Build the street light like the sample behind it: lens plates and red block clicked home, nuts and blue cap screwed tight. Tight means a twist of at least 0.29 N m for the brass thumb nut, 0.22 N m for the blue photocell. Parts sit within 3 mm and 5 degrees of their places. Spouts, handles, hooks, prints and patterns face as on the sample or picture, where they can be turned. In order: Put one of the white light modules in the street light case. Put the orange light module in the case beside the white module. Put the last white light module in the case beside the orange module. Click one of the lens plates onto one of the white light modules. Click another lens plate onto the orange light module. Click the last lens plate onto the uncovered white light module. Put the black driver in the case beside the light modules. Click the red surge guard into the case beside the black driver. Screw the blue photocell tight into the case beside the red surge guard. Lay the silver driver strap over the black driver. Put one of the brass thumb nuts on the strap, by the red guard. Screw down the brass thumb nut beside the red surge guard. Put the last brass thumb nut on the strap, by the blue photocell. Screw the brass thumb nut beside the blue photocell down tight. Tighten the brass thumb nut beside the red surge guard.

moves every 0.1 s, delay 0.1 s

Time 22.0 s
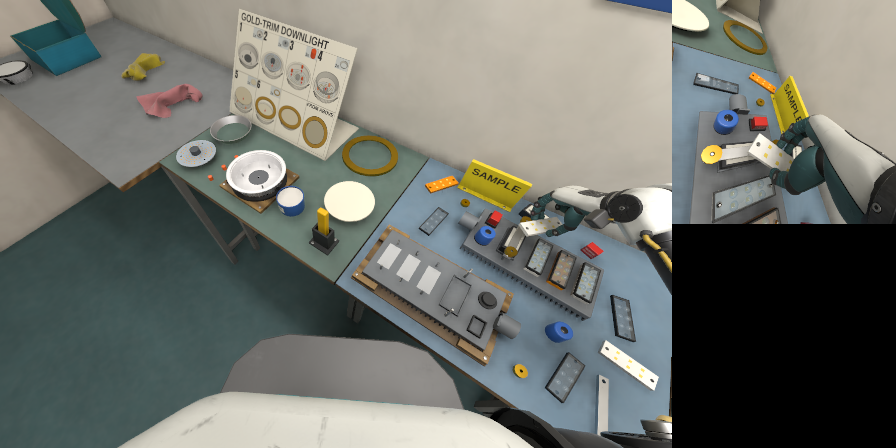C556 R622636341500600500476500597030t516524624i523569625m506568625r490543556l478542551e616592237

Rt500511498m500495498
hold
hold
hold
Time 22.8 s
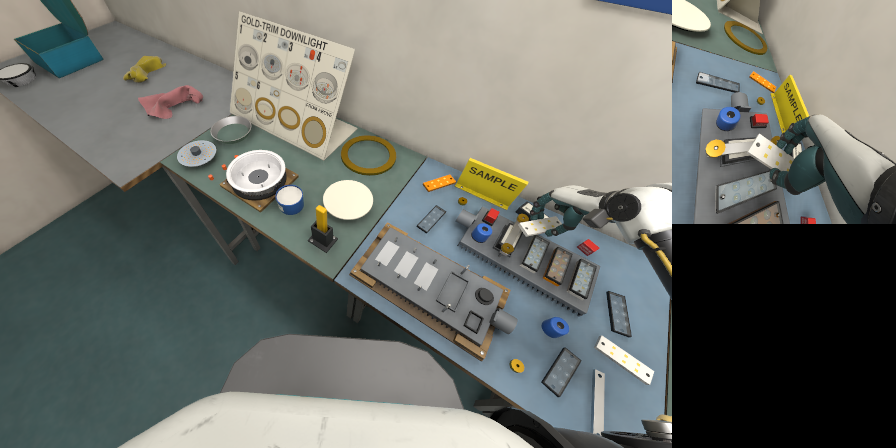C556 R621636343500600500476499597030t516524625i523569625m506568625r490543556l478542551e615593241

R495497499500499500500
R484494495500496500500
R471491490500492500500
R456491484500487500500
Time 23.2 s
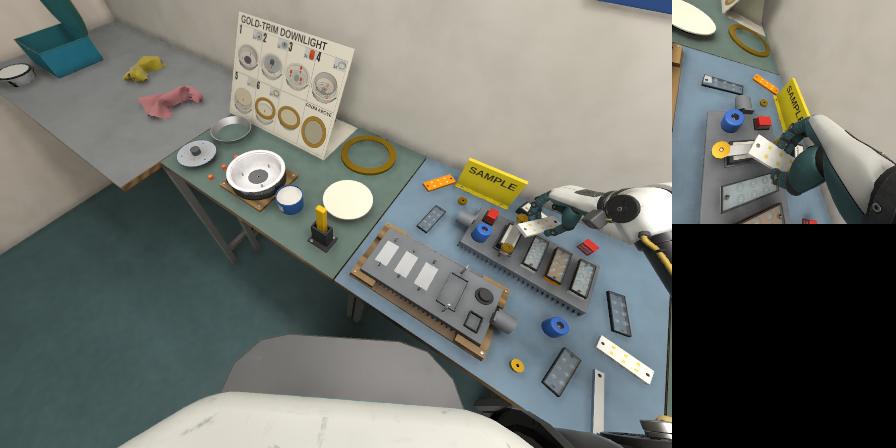C556 R618635342500600500473499596030t514524624i523569625m506569625r490543556l478542551e615592240

R446493480500484500500
R441496478500483500500
R441498479500483500500
R441501479500483500500
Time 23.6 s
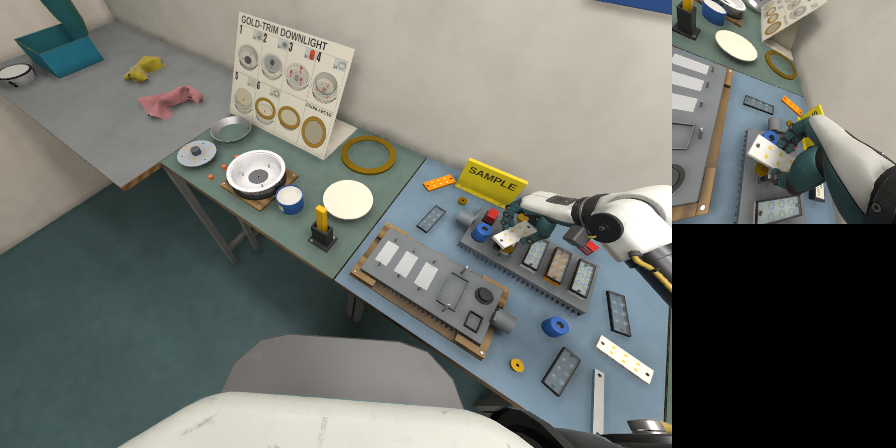C556 R595633333500600501451499587030t514524624i523569625m506569625r490543556l478542551e618587233

R442503480500483501500
R442504480499483501500
R441505480499483500500
R442508480500483500500
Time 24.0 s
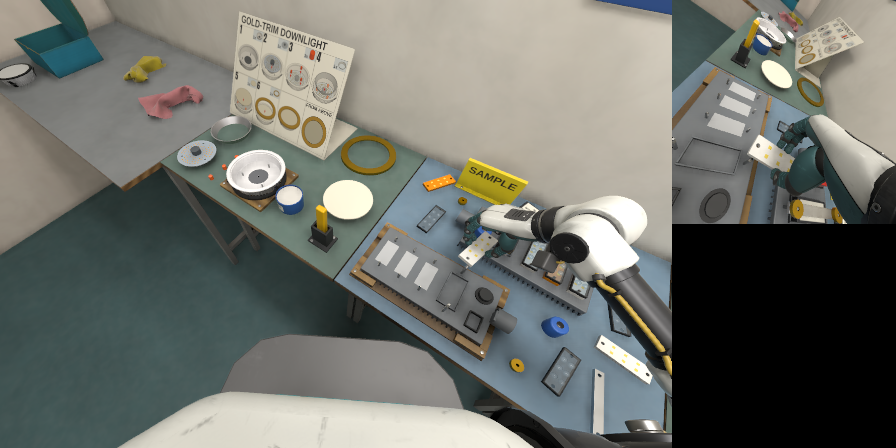C556 R575635326500600500435500576030t514524624i523569625m506569625r490543556l478542551e612597232

R445512481500484500500
R454515484500487500500
R465516489499490500500t501510498
R479515494499494500500
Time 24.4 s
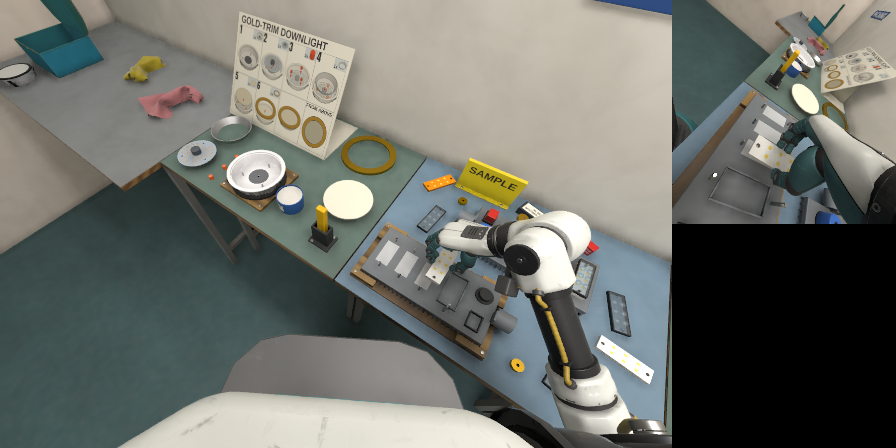C556 R556640319500600501421499562030t514524624i523569625m506569625r490543556l478542551e589621233

R490512497
R496506499500499500500
hold
hold
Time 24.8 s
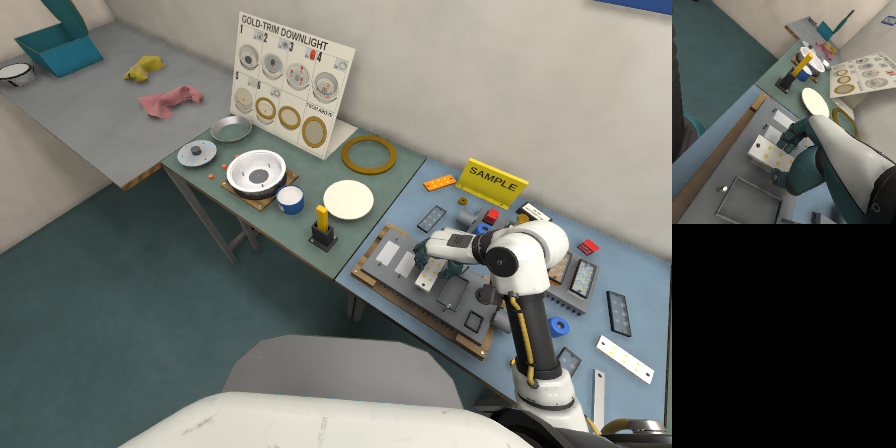C556 R553645318500600500419500558030t515524624i523569625m506569625r490543556l478542551e577627233

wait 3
R499499500
R499499501
hold
R499499501
hold
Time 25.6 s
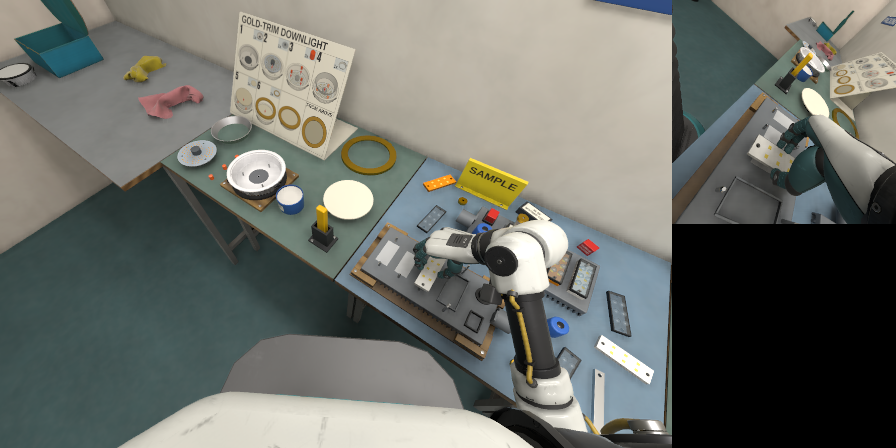C556 R553645318500600500419500558030t515524624i523569625m506569625r490543556l478542551e577627234

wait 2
R498500501
R498501501501500500500
R498502501
R499504500
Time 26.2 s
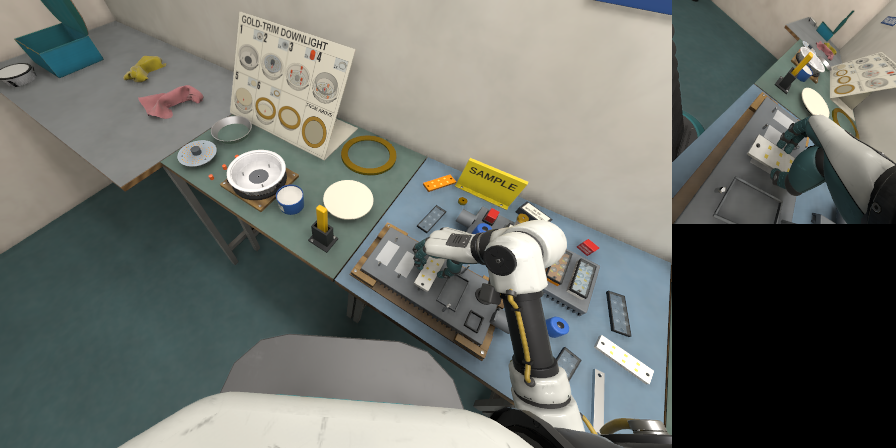C556 R552645318500600501419499558030t515524624i523569625m506569625r490543556l478542551e576628234

R499505500
R499505500
R499505500
R499505500
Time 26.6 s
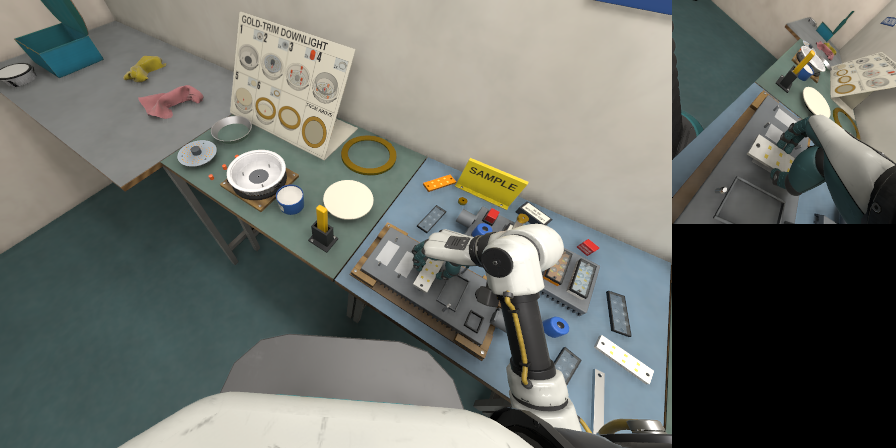C556 R552648318500600501419499558030t515524624i523569625m506569625r490543556l478542551e575628232

R499505500
R498505500
R498505500
R499504500
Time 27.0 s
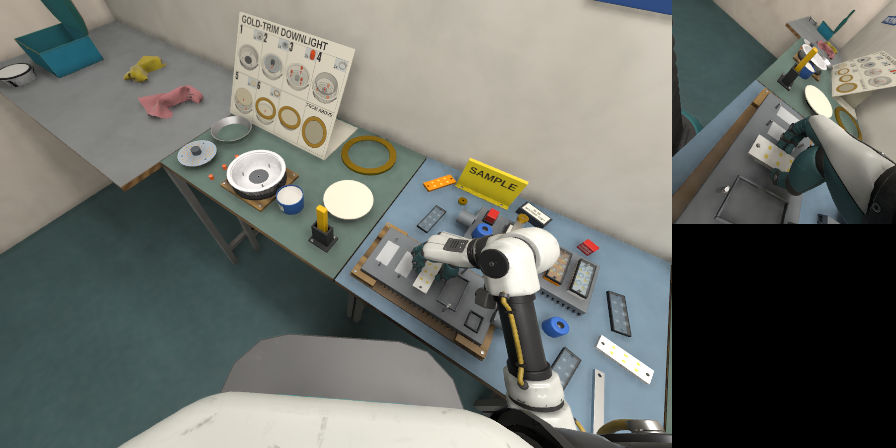C556 R552650318500600501419499558030t515524624i523569625m506569625r490543556l478542551e573629232

hold
hold
hold
Rt501507499i500497500m500496499
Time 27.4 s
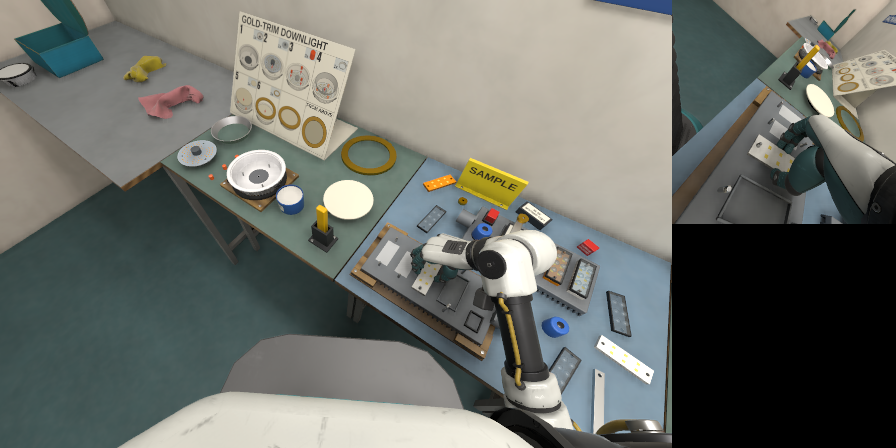C556 R553651318500600501419499558030t515524624i523569625m506569625r490543556l478542551e573629231

Rt500502500i500499500m500499500
Rt500498500i500502500m500502500
Rt500497500i500504500m500504500
Rt500495500i500505500m500505500
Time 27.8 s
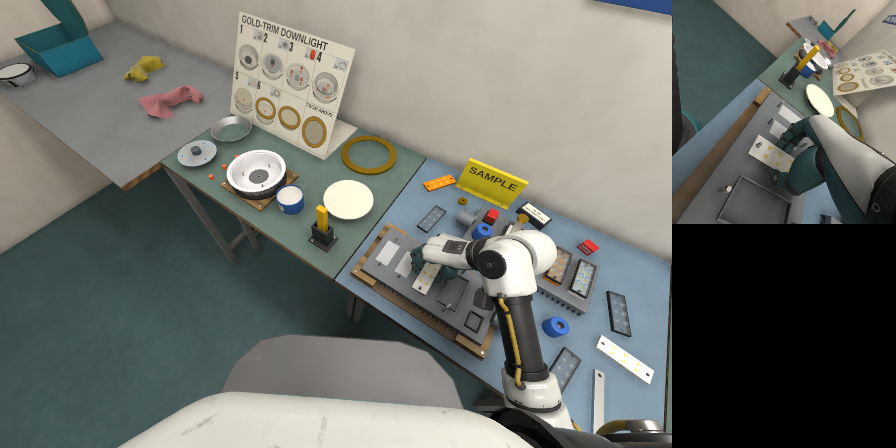C556 R553651318500600501419499558033t515522624i524570625m506570625r490543556l478542551e573629231

hold
Rt500498500i500503500m500503500r500498504l500498504
Rr500499503l500499503
Rr500498507l501498506
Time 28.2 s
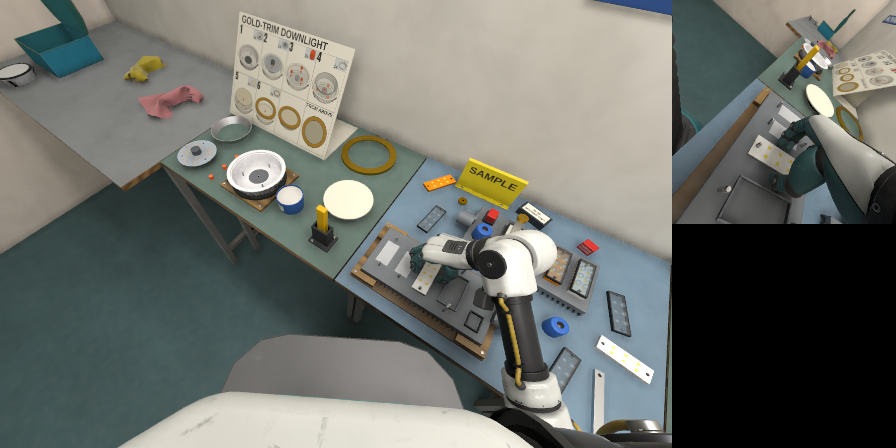C556 R553651318500600501419499558041t515518624i524575626m506575625r490542558l478541553e573629231

Rr500500504l501500503
Rr500500504l500500503
Rr500500502l500500502
Rr500500502
Rt500499500i500501500m500501500
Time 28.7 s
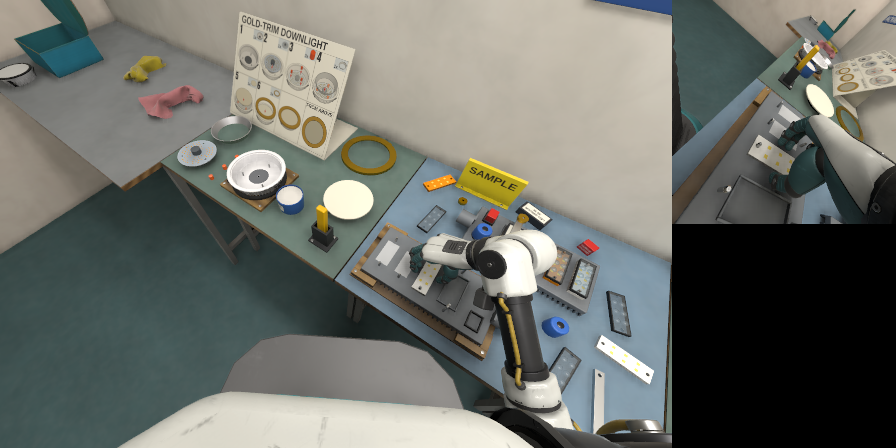C556 R553651318500600501419499558042t515518624i524575626m506575625r490541564l478540558e573629231

R500493505504501499500r500499502l500500501
R502484512508503499500
R507481525516506498500
R511485538523509497500l501499501
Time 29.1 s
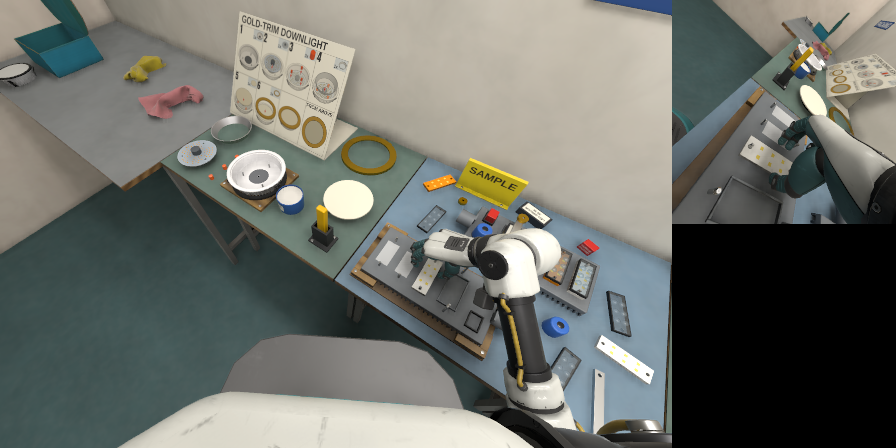C556 R553648321501600508420496560043t514518624i524576626m506576625r490540566l478540559e574628231

R514492546526510497500
R515495550525511498500
R516497552521511500500
R516498553517511502500
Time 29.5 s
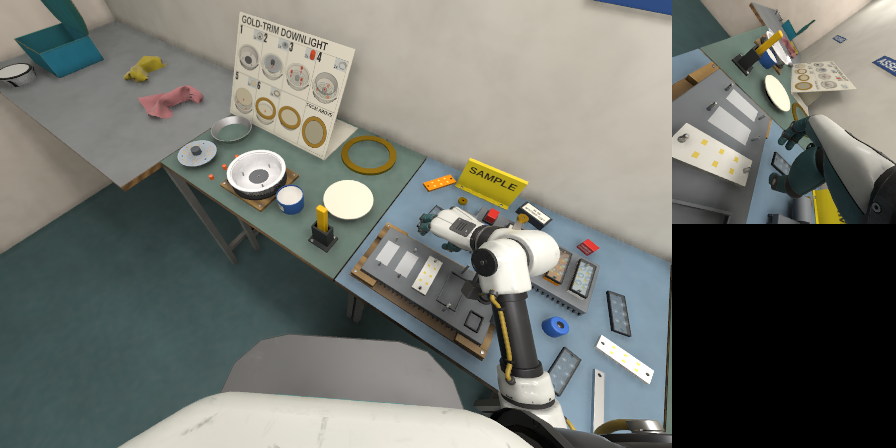C556 R559644340507592539429477566044t514517624i524576626m506576625r490540566l479539560e572629232

R516499554511510503500
R516499556505510504500
R516499556497510505500
R516500555491511507500
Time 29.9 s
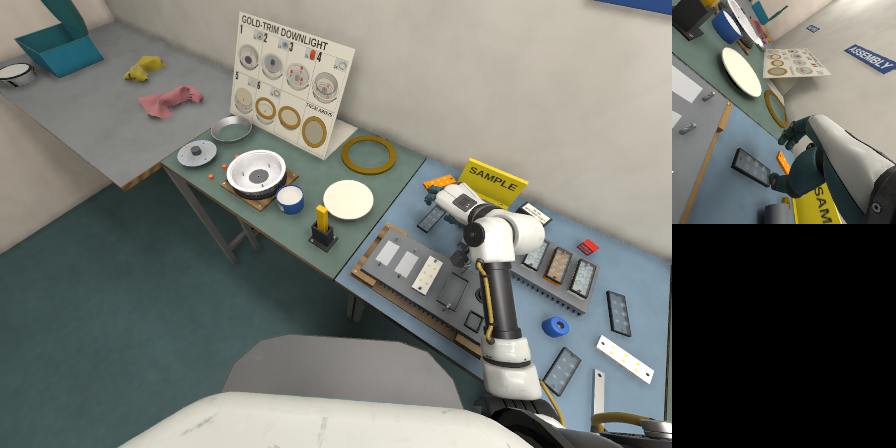C556 R566644362508587549440466572044t515517624i524576626m506576625r490540566l479539560e567630244

R515501553486510507500
R514501549484510506500
R513501544482509505500
R511503538482508505500
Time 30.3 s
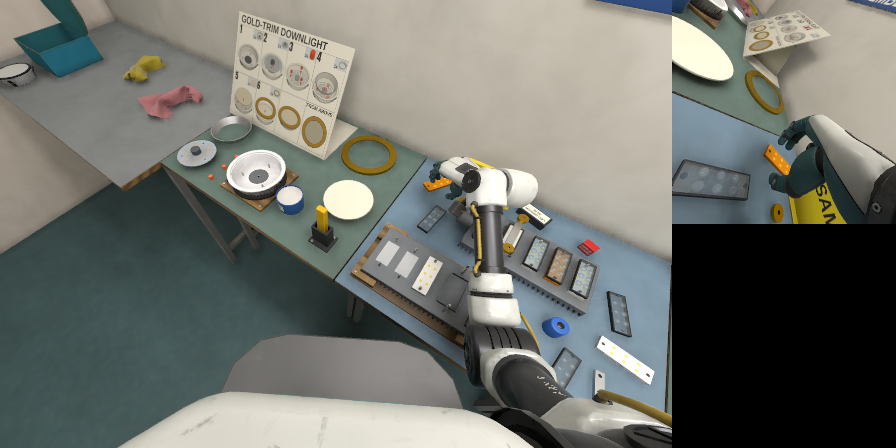C556 R572645381506595531453476585044t515517624i524576626m506576625r490540566l479539560e564624269

R509504534483507505500
R508505530484506504500
R506507523487504502500
R504509517490503501500
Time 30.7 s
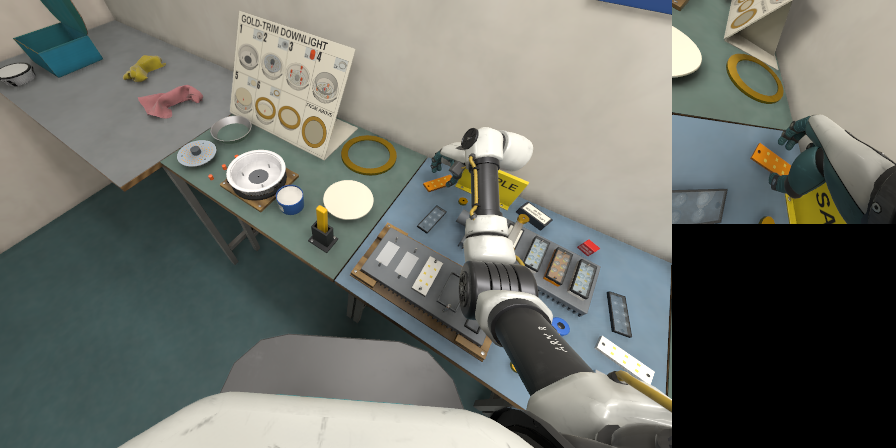C556 R576648394501600506462495592044t514517624i524576626m506576625r490540566l479539560e562605295

R502511508494502500500
R500509503
R500506500500501500500
R499503499
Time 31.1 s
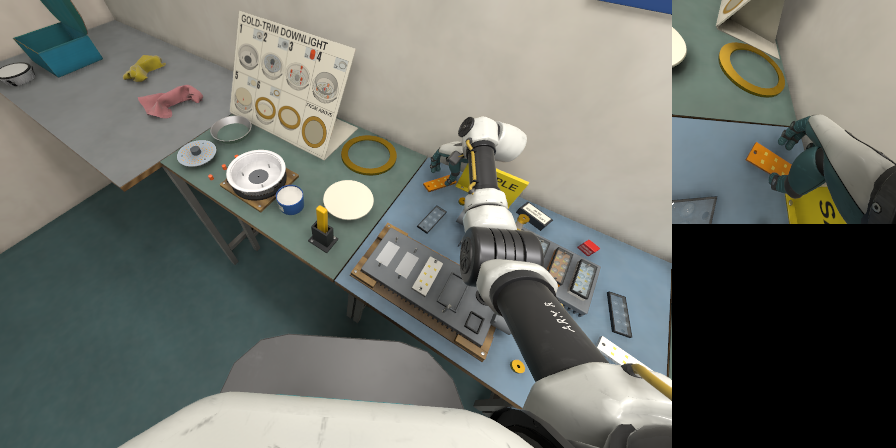C556 R577653397500600500464500593044t515517624i524576626m506576625r490540566l479539560e561598300

hold
hold
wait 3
R499497498
hold
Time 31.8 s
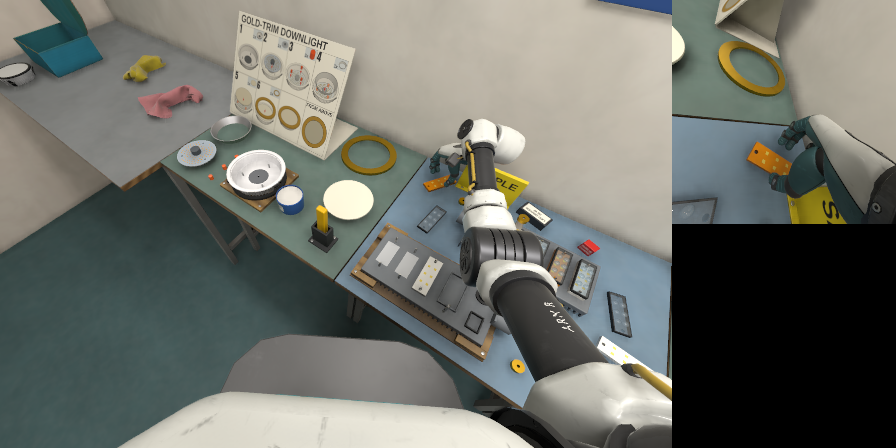C556 R577653397500600500464500593044t515517624i524576626m506576625r490540566l479539560e561599300

hold
R499498498
hold
hold
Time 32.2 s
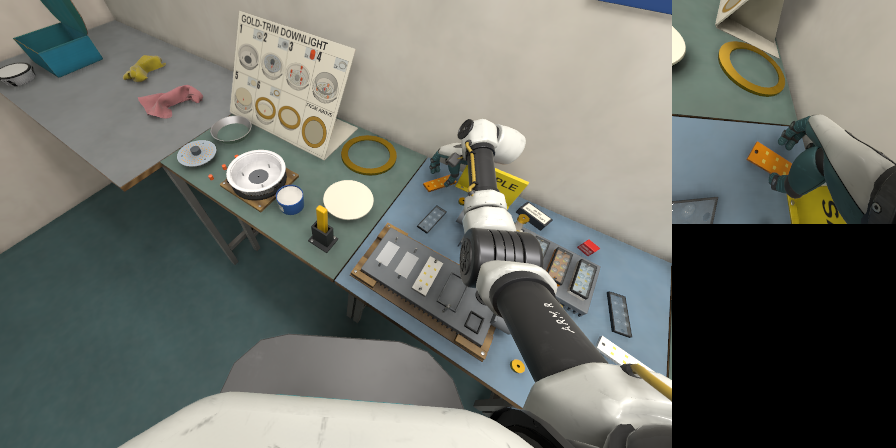C556 R577653396500600500464500593044t515517624i524576626m506576625r490540566l479539560e561599300

R498499499
R498502499500499499500
R498510499
R498516499
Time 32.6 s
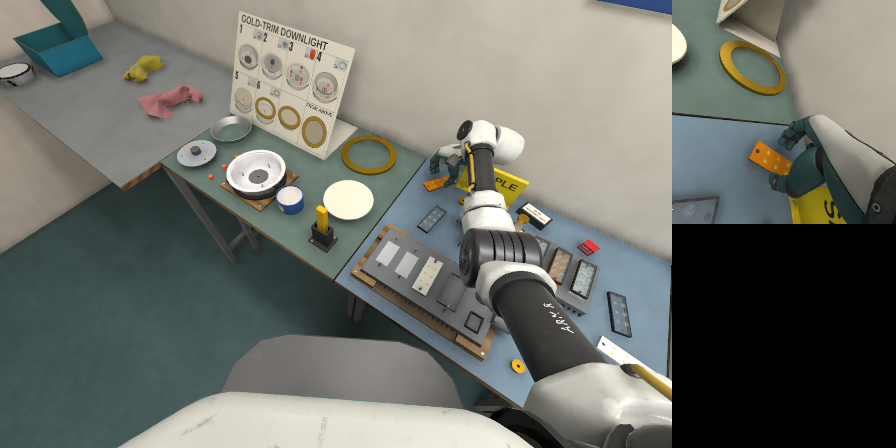C556 R577654396501600500463500593044t515517624i524576626m506576625r490540566l479539560e561599300

R499515499
R499507499500500500500
hold
R499499498
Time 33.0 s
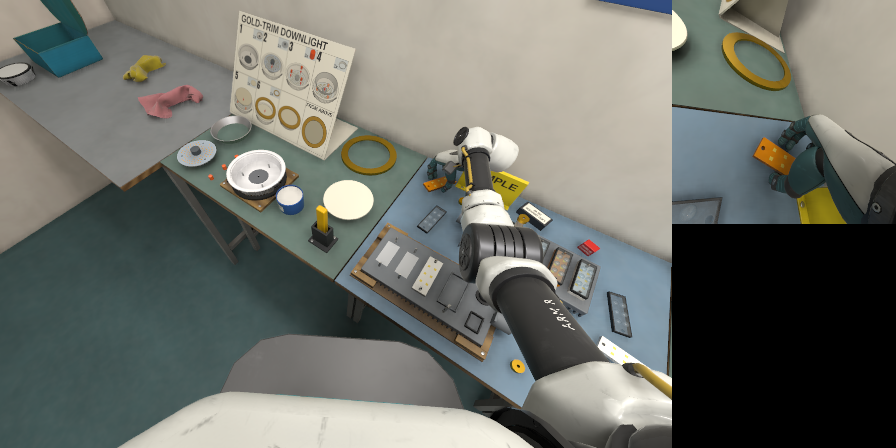C556 R577659397501600500463500593043t515517624i524576625m506576625r490540566l479539560e561597301

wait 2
Rt500505500i500495500m500495500
hold
Rm500495500
Rt500504500i500494500m500495500
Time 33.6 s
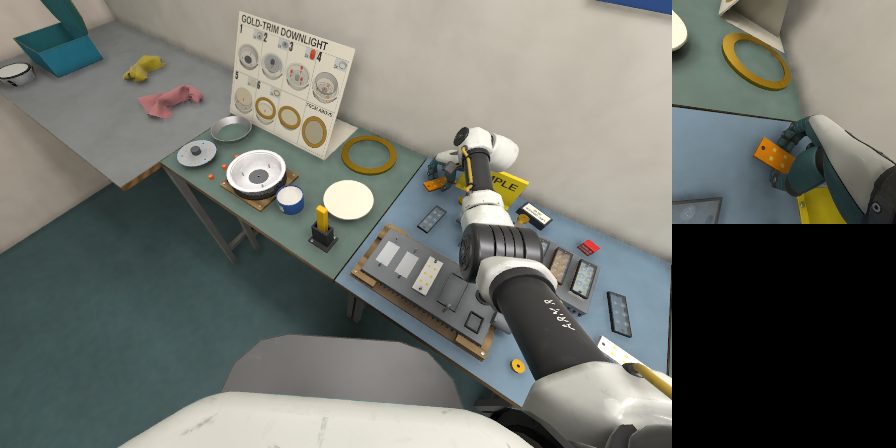C556 R577659397500600500463500593036t515521624i524573626m506572625r490540566l479539560e561597301

Rt500504500i500494500m500495500
Rt500504500i500494500m500495500
Rt500499500i500493500m500501500
Rt501503499i500497499m500499499
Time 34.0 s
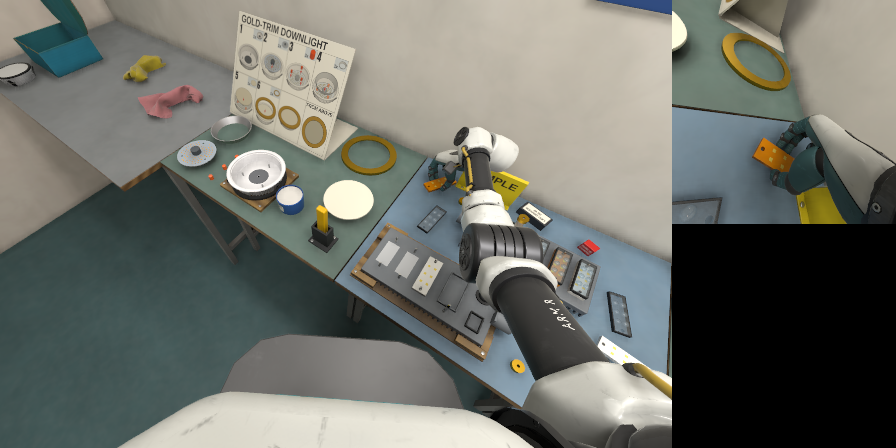C556 R577659397500600500463500593031t515522625i524569626m506569626r490540566l479539560e561597301

Rt501508498i499496498m500497498r500500498l500500498
Rt501513497i499496498m500494498r500500497
Rt501512498i499495499l501500497
Rt501511498r500500497l501501497
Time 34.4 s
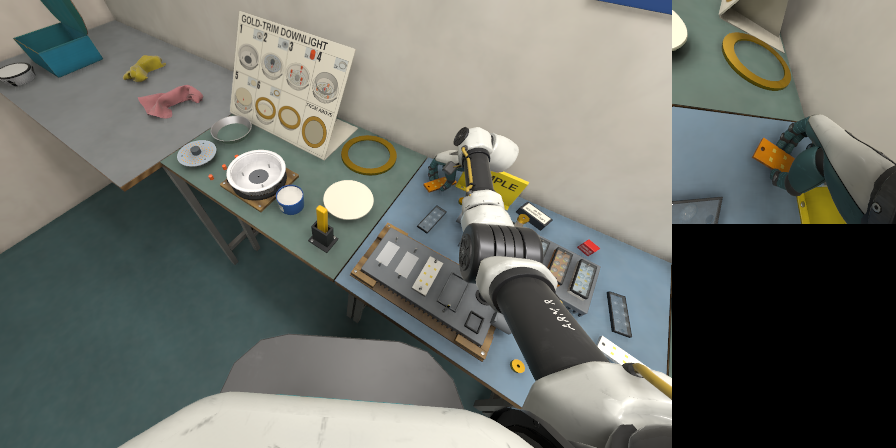C556 R577660396500600500463500593030t515523624i524568625m507568625r490540564l479539558e561597301

Rr500500497
Rr500500497l500500498
Rr500500497l500500498
R498497499
R497489498500499500500r500501497l500501498
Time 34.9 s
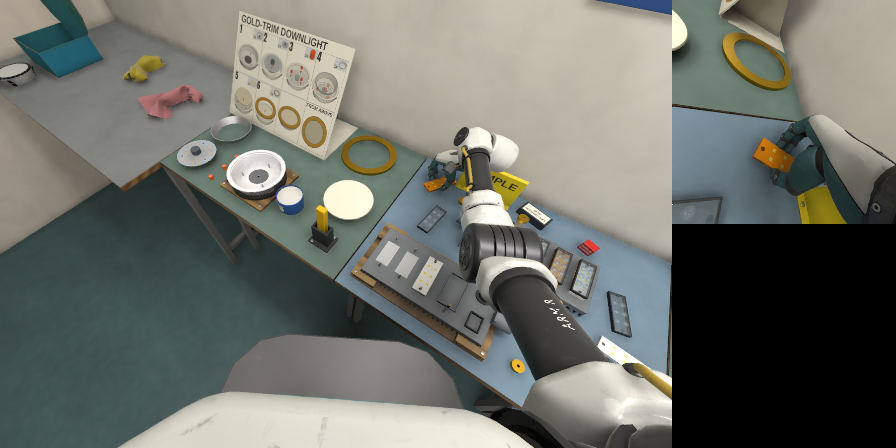C556 R577659397500600500463500593030t515524624i524568625m507568625r491540560l479539555e561597301

R494478497500496500500
R487467493500488500500
R478465489500480500500r499501498l500501498
R471470486500474500500
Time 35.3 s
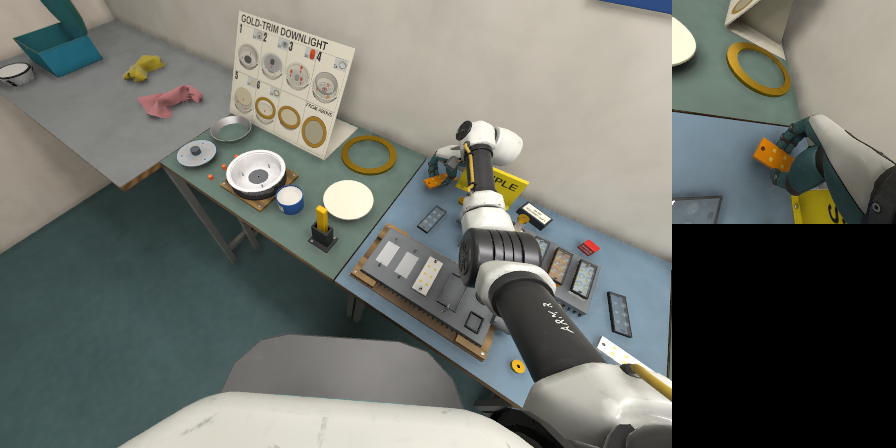C556 R575653395500600500457500590030t515524624i524568626m507568625r491541558l479540553e561599300

R467478485500471501500
R469486486499472501500r500502499
R474491488499476501500
R481494491500483500500
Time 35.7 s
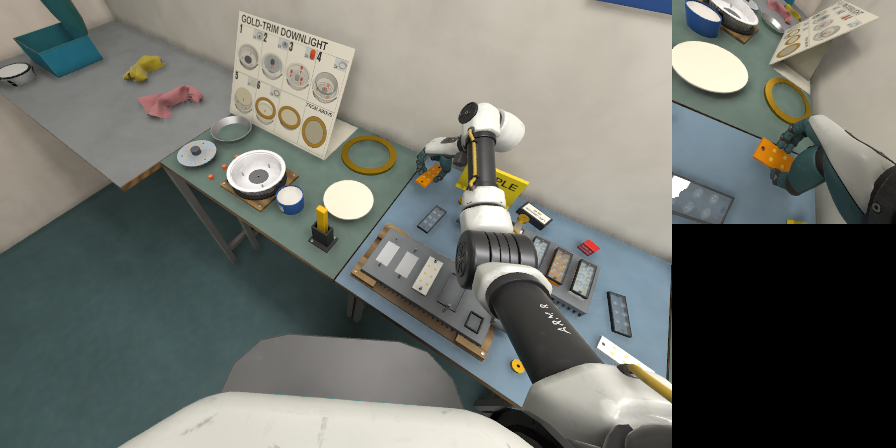C556 R564645390500600500428500570030t515524624i524568626m507568625r490542556l478541551e559600300

R488497493500490500500
R493498496500495500500
hold
hold
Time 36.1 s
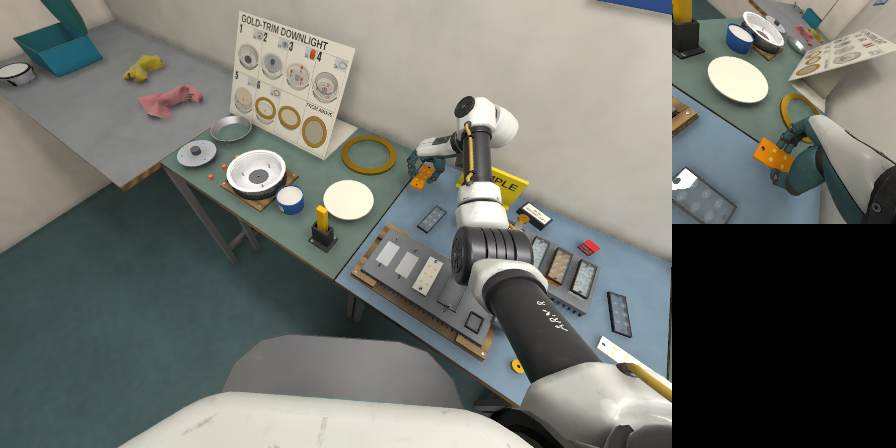C556 R559644388500600500417500556030t515524624i524568626m507568625r490543556l478541551e558599301

hold
B499502497
B494509490
B488520478
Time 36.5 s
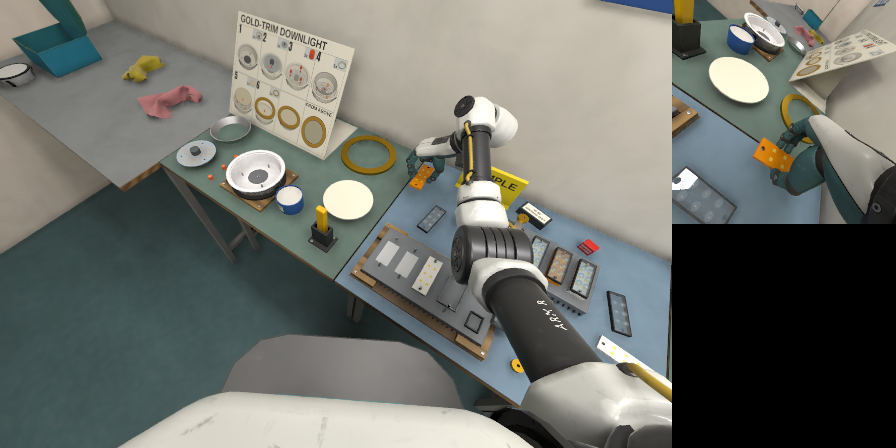C556 R558644388500600500417500556030t515524624i524568626m507568625r490543556l478541551e557598301

B482531467
B478540458
B474545452
B473548449
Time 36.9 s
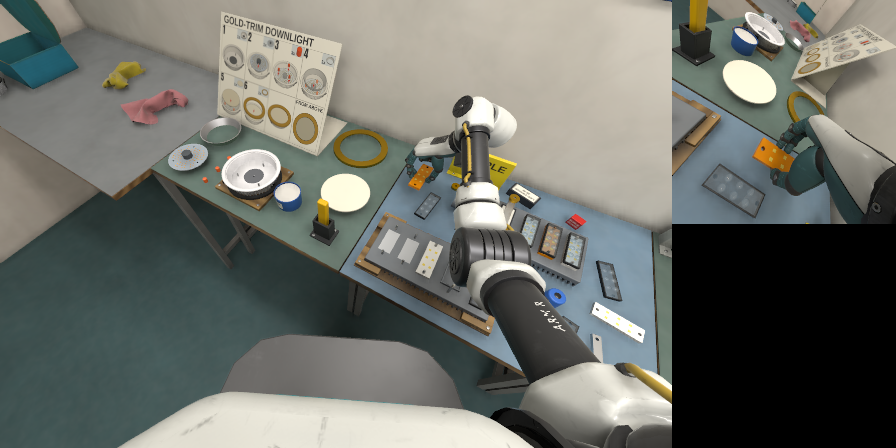C556 R557644387500600500417500556030t515524624i524568626m507568625r490543556l478541551e558599303

B473547448
B475544452
B478538458
B483531467
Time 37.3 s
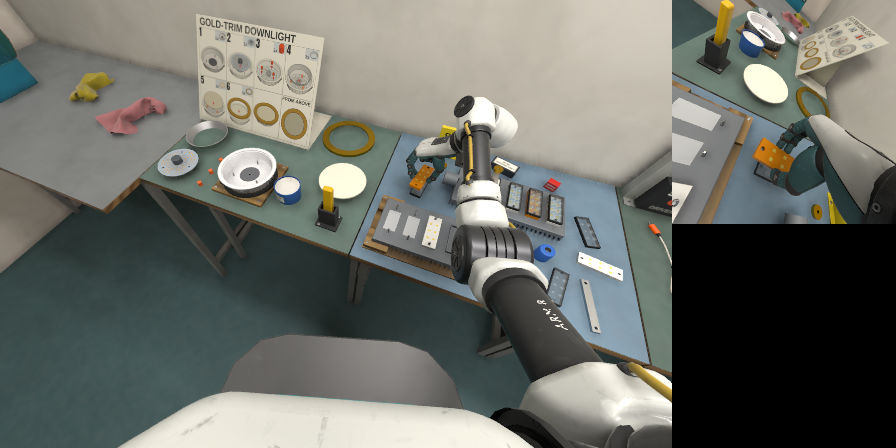C556 R559644388500600500417500556030t515524624i524568626m507568625r490543556l478541551e559598302

B489520478
B494509490
hold
hold
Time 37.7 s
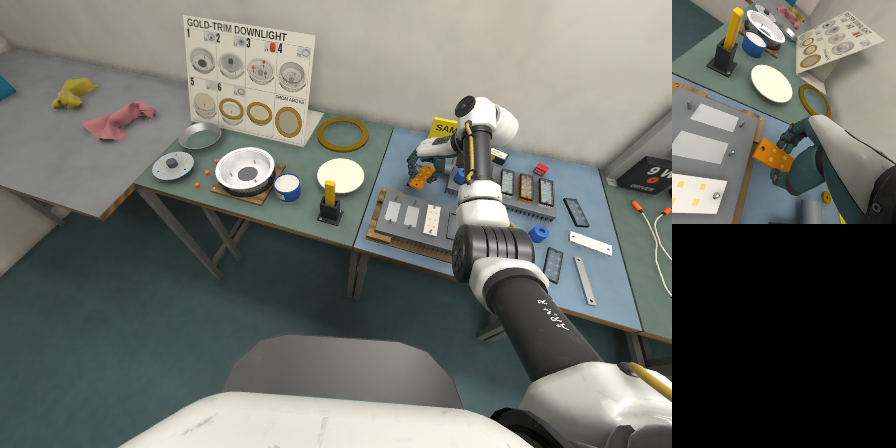C556 R560643388500600500417500556030t515524624i524568626m507568625r490543556l478541551e560598302

hold
hold
hold
hold
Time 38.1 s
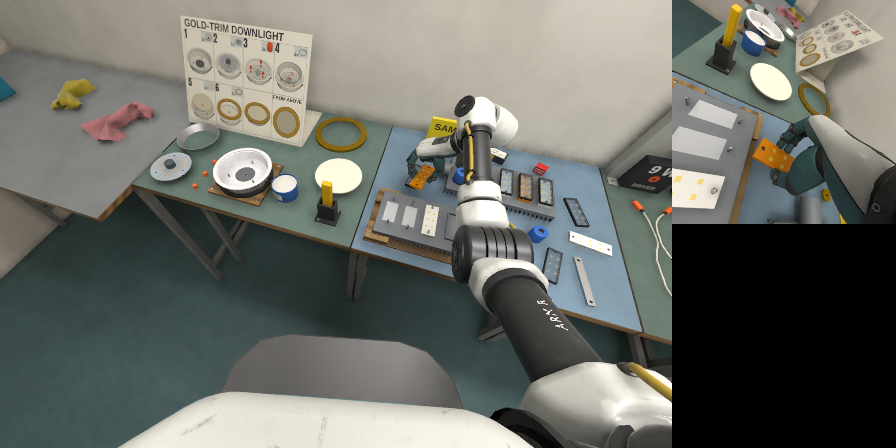C556 R558644388500600500417500556030t515524624i524568626m507568625r490543556l478541551e558598301

hold
hold
hold
hold
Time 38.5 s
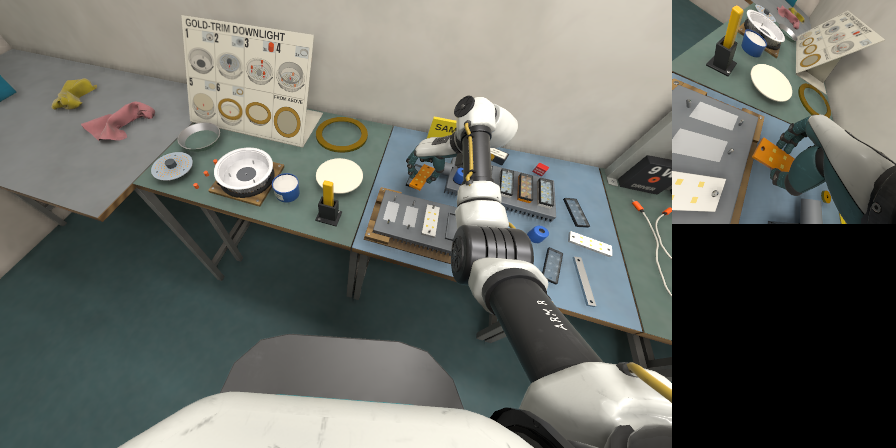C556 R559644388500600500417500556030t515524624i524568626m507568625r490543556l478541551e558598301

R495498489500497500500
R491498478500495500500
R488499466500491500500
R486498460500490500500
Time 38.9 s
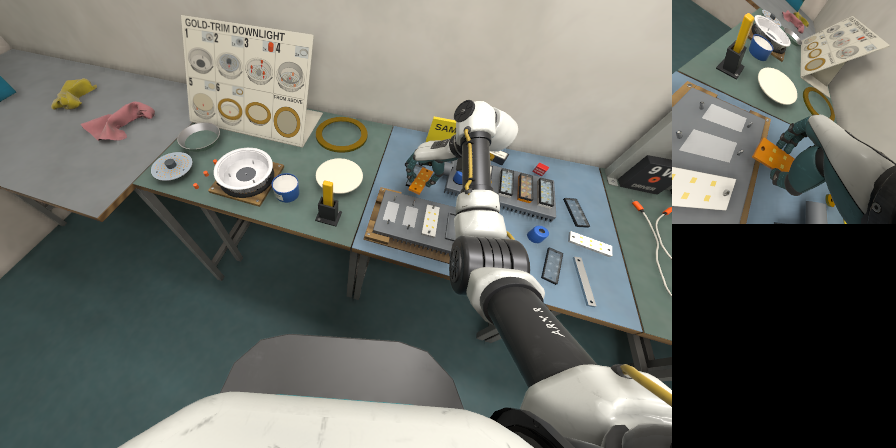C556 R557644383500600500415500553030t515524624i524568626m507568625r490543556l478541551e558602298

R485498456500488500500
R484499457500488500500
R486499462499489500500
R488499468499492500500
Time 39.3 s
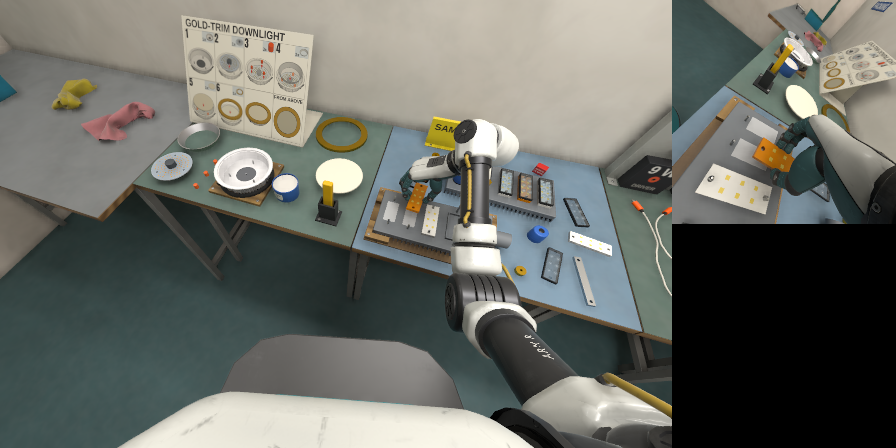C556 R551644367500600501408500539030t515524624i524568626m507568625r490543556l478541551e557614287

R491499478499494500500
R494499485500496500500
hold
hold
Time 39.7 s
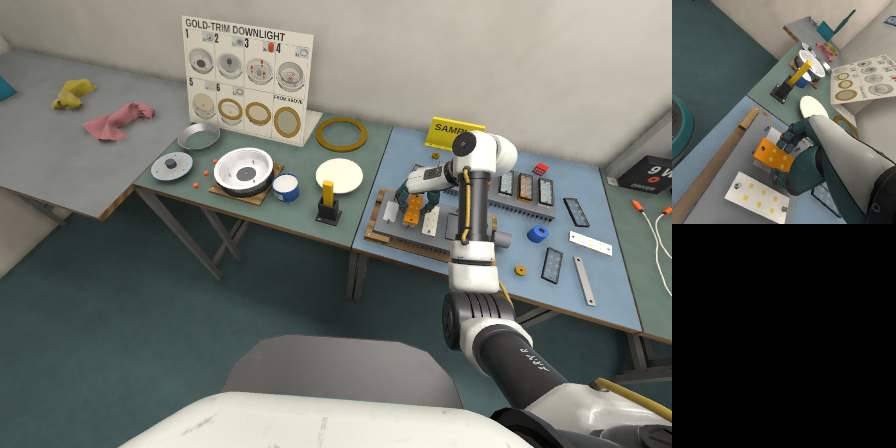C556 R549644359500600500405500532030t515524624i524568626m507568625r490543556l478541551e556619281

R499498499499500500500
hold
hold
hold
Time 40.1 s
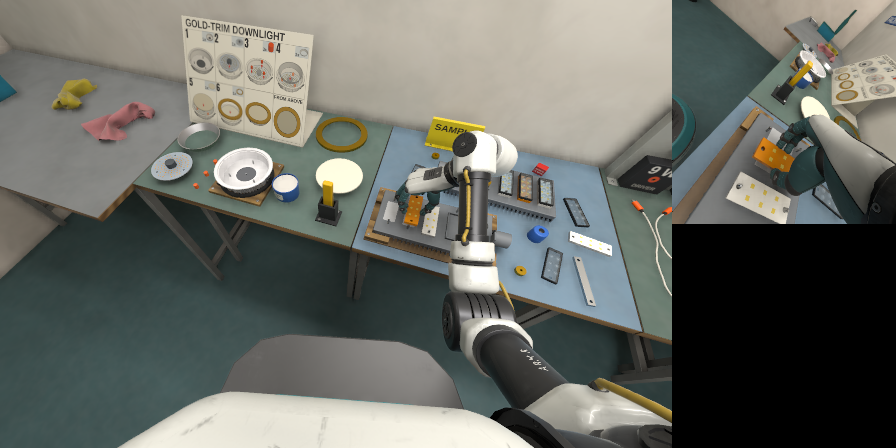C556 R549644359500600499405500532030t515524624i524568626m507568625r490543556l478541551e556619281

R499499499501500500500
R498501500502500499500
R497503500503500499500
R497504499
R499505499
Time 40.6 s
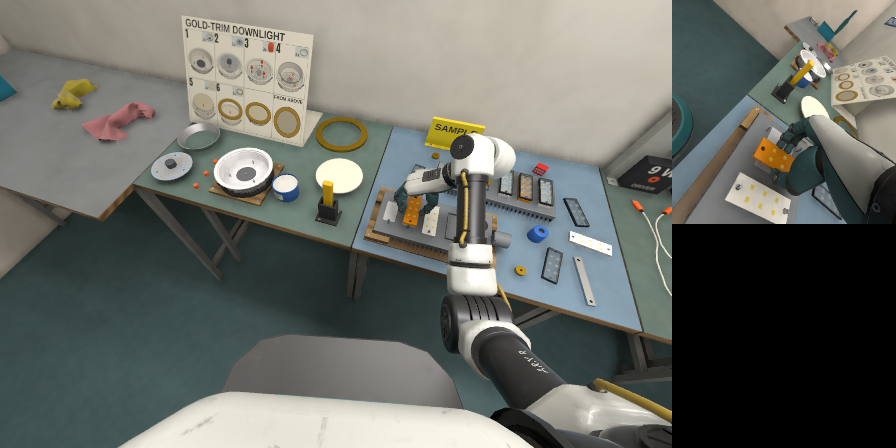C556 R548645359501600502405500532030t515524624i524568626m507568625r490543556l478541551e556619281

R499505499
R499505499
R499505499
R499504499t500510498l500501500
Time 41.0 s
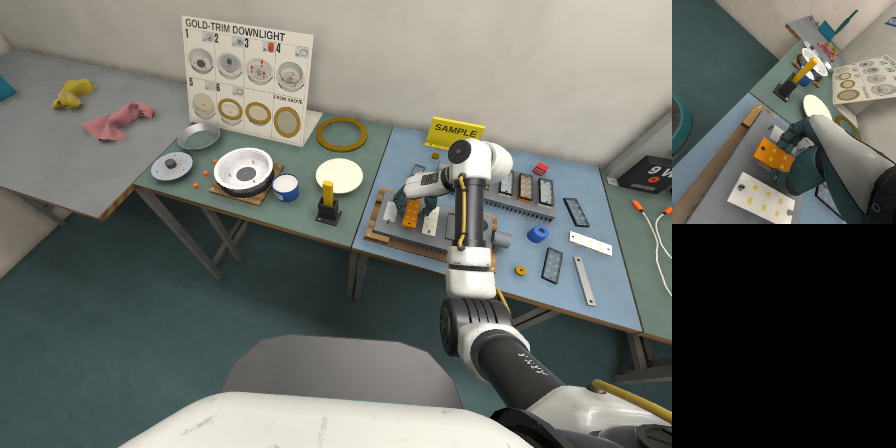C556 R548648359501600502405500532030t515524624i524568626m507568625r490543556l478541551e555620279

R499504499
R499504499
R499504499
R499503499
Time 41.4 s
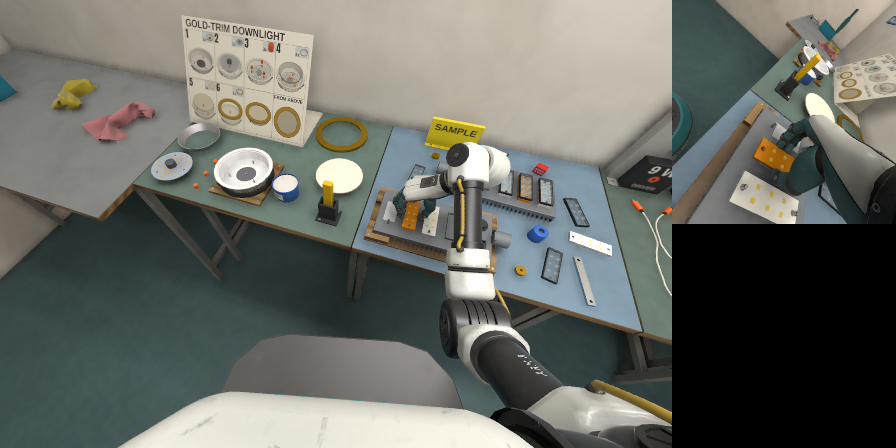C556 R548650359501600502405500532030t514524624i524568626m507568625r490543556l478542551e555620279

hold
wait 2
Rt500505499i500498499m500497499
Rt501500500i500499500m500499500
Rt500498500i500502500m500502500
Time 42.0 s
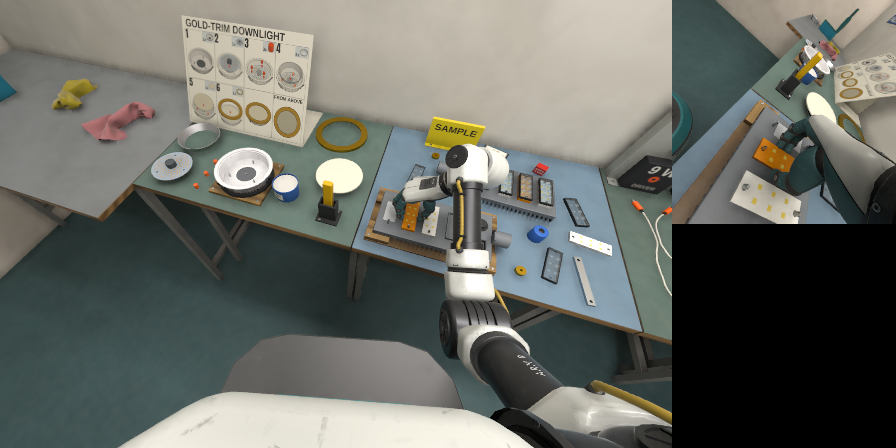C556 R548651359501600502405500532031t514523624i524569625m507569625r490543556l478542551e555621279

Rt500496500i500504500m500505500
Rt500495500i500508500m500507500r500499502l500499501
Rt500496500i500506500r500496504l501497503
Rt500498500r500499505l501498506
